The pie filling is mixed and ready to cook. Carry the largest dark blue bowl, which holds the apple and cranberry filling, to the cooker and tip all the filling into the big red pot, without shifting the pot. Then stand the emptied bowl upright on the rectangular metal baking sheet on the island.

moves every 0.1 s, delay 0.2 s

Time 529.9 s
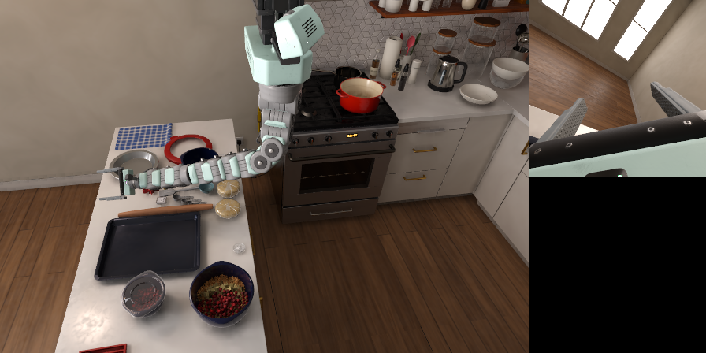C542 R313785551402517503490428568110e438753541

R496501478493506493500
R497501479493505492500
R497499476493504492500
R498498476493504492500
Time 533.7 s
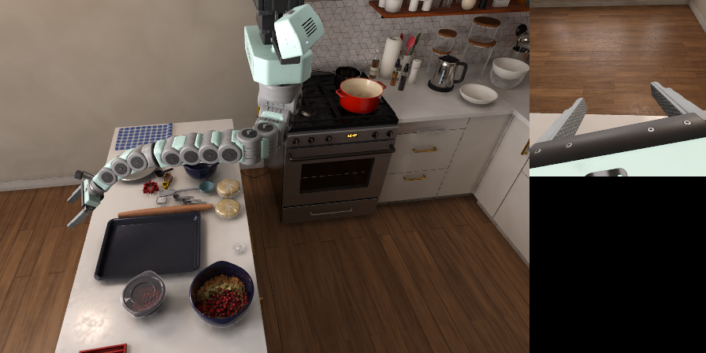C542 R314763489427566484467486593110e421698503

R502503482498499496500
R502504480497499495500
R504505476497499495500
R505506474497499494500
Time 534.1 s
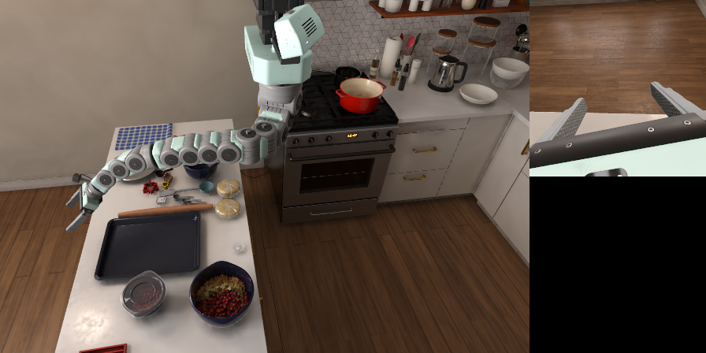C542 R314764484429568482466490593110e420698502

R508508470497499493500
R510510469496499492500
R513511468496499491500
R515512468497499490500
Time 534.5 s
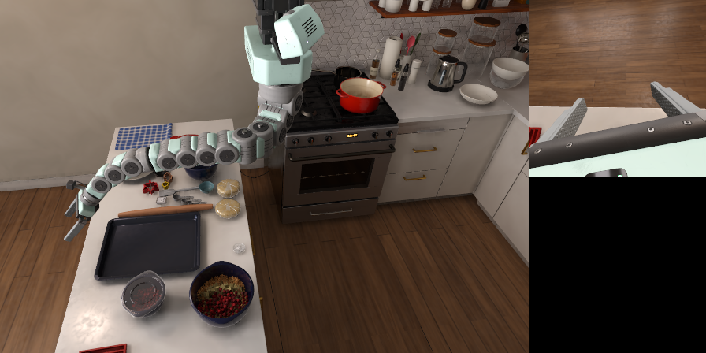C542 R317766473435573478464496593110e417698498

R519515467498500489500
R521515468498501489500
R525515469498502489500
R527515471498502488500e495499489
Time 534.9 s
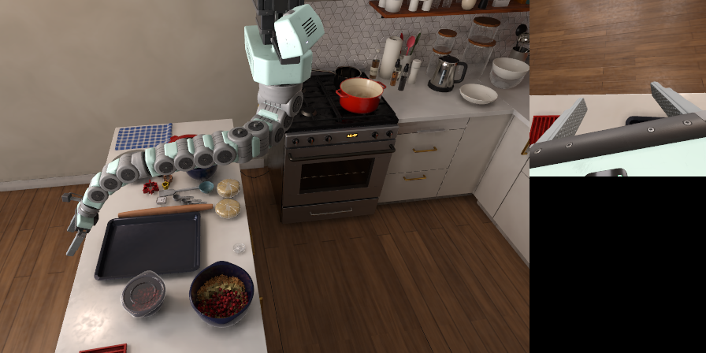C542 R323772459446580475464505593110e415699493

R531517473500502487500e495500490
R534517476501503487500e498502490
R537516477501504487500e500504491
R540517482502505487500e502505492
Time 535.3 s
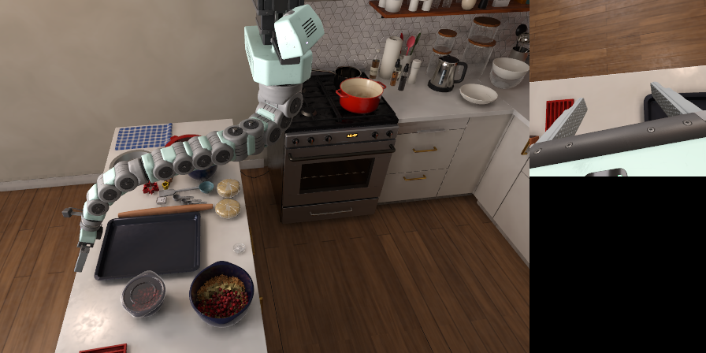C542 R335779448459588476469511594110e414700487

R541515485503505488500e505506493
R544514487503506488500e507506493
R544513491503506489500e506506495
R545511493504506489500e508504494
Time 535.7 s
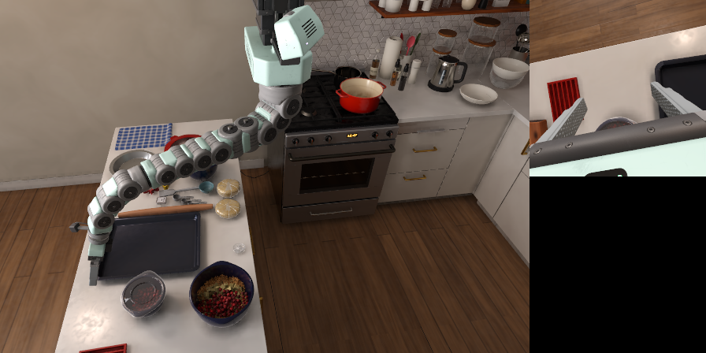C542 R351786439473595482478513597110e415701483

R543508495505507490500
R544506497505507491500
R541503499505507493500
R541503502505507493500e512501499
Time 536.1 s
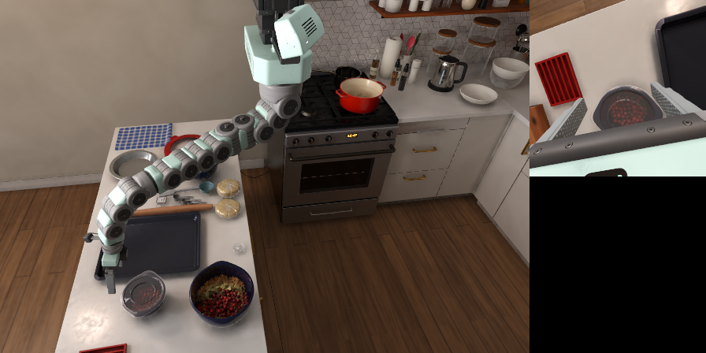C542 R369790436486598490489509599110e419703480

R539500501505506494500e512497498
R535498503505506494500e510497497
R533497502504506495500e510500498
R530496503504506496500e510499499
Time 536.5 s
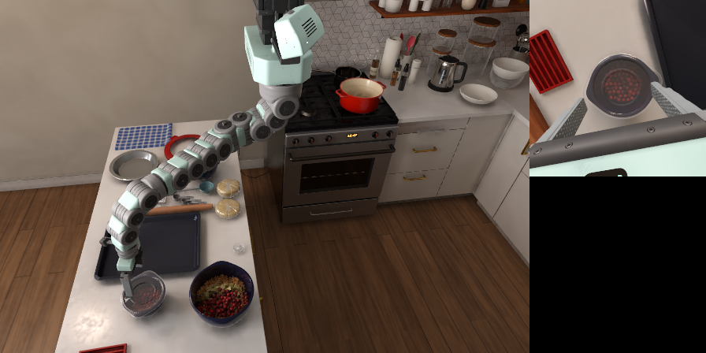C542 R388791436494600499501501600110e425704479

R527496504504505497500
R523495503503504497500
R520496503503504497500
R518497503503504498500
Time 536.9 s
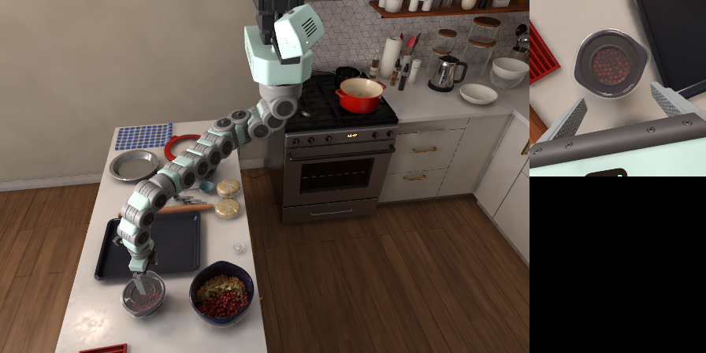C542 R399789437498600504509496600110e430704479

R515497502502503499500e505497500
R511498503502502499500
R506498502
R504499500
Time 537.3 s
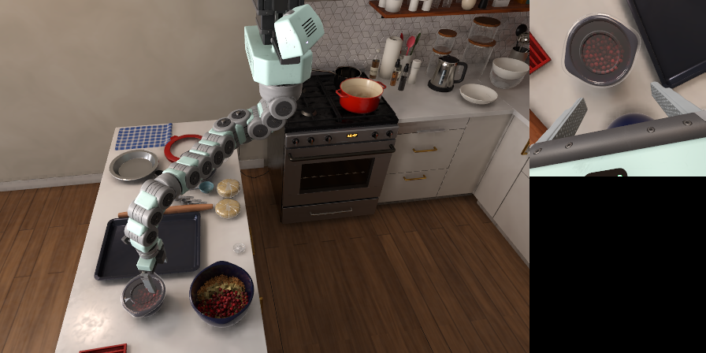C542 R406787438500600507514493599110e433703480

hold
hold
hold
B502502498
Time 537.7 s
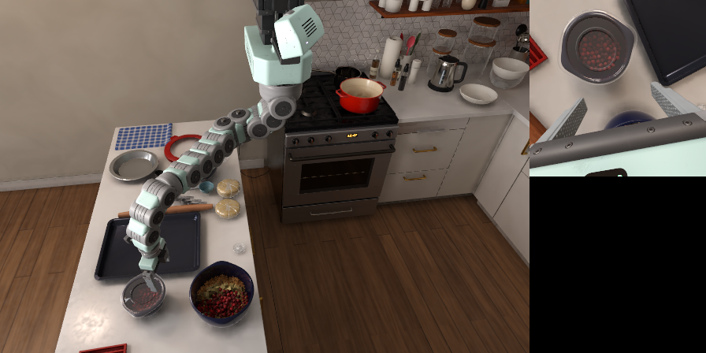C542 R408787438501600508514492599110e433703479

B506507494
R501500500 B511513490
B516519485
B521525480
B526530476
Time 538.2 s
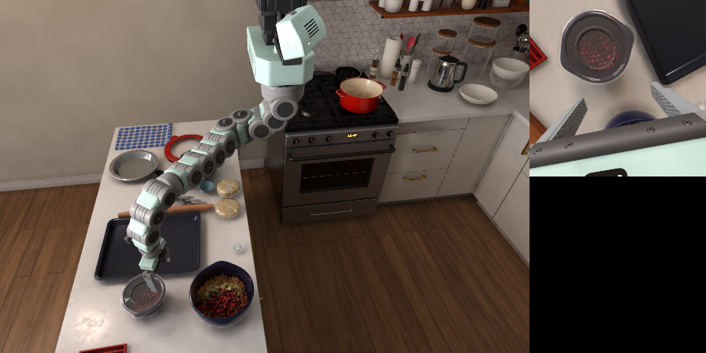C542 R409787438501600508516492598110e436703478

B530534472
B534538469
B537542466
B540546463
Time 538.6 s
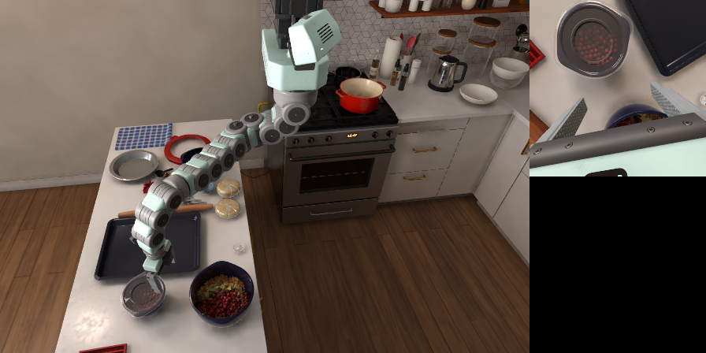C542 R413787437502600508522492597110e442703475

B543548460
B545550458
B546552457
B547553457
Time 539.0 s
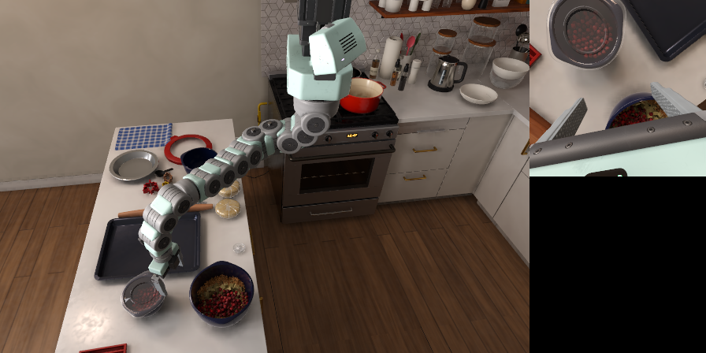C542 R419787434503600508533492594110e452703469

B548553457
B548553457
B547552457
B545550458
